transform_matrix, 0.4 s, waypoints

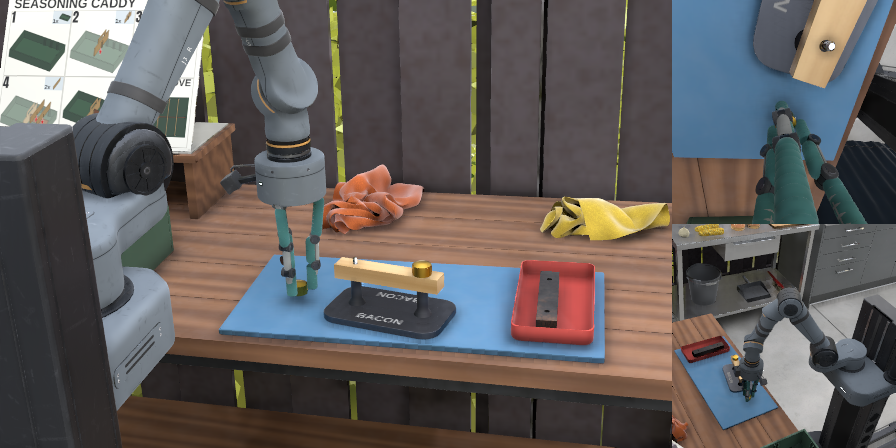R 475 -131 44, 0 0 -100, -64 -77 0, 26. Camera -795 -570 674, 89 26 -37, 26 -96 -5
matrix: 0.769 -0.639 -0.002 0.475 -0.639 -0.769 0.001 -0.131 -0.002 0.000 -1.000 0.044; gripper: 0.026

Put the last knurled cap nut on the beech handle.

matrix: 0.996 0.088 -0.006 0.474 0.088 -0.996 0.000 -0.137 -0.006 -0.001 -1.000 0.089; gripper: 0.023
